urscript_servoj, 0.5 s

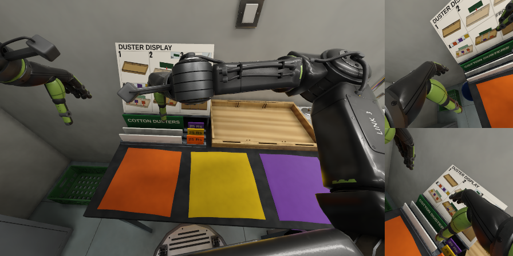R joints 105 25 -85 121 50 -76 87, 458 51 258, 31 24 -92, 88 28 37, 96, tips 15 -12 123, 21 106 124, 4 106 125, -13 107 122, -28 104 102. L joints 93 62 -58 117 77 -98 50, 447 270 273, 0 0 -100, -100 0 0, 96, tips 15 12 123, 21 -106 124, 4 -106 125, -13 -107 122, -28 -104 102. Torso joints 399. Base. Head -8 47. Camera 102 -9 510, 68 -10 -73, -14 -99 0
servoj([1.8282, 0.4329, -1.4765, 2.1107, 0.8687, -1.3299, 1.5156]) # right
rq_move(0) # right
set_thumb([0.015, -0.012, 0.123]) # right
set_index([0.021, 0.106, 0.124]) # right
set_middle([0.004, 0.106, 0.125]) # right
set_ring([-0.013, 0.107, 0.122]) # right
set_little([-0.028, 0.104, 0.102]) # right
servoj([1.6265, 1.0889, -1.0103, 2.0479, 1.3498, -1.7105, 0.8686]) # left
rq_move(0) # left
set_thumb([0.015, 0.012, 0.123]) # left
set_index([0.021, -0.106, 0.124]) # left
set_middle([0.004, -0.106, 0.125]) # left
set_ring([-0.013, -0.107, 0.122]) # left
set_little([-0.028, -0.104, 0.102]) # left
set_torso([0.399])
set_base([0.000, 0.000, 0.0000])
set_head([-0.1403, 0.8187])

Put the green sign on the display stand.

servoj([1.9280, 0.3490, -1.5550, 2.1506, 1.1190, -1.6563, 1.8389]) # right
servoj([1.6268, 1.0880, -1.0103, 2.0471, 1.3494, -1.7106, 0.8686]) # left
set_base([0.000, 0.000, 0.0003])
